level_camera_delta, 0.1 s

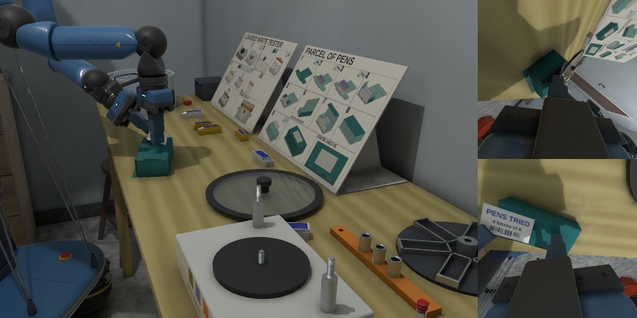R -199 331 1006, 0 100 -1, 59 0 -81, 0. L -246 346 1132, 73 47 -50, 57 -82 6, 0. Base. Camera 413, 0 36 93, 100 1 0

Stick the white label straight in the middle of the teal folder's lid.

R502488505500500500500 L501494482 B500500500
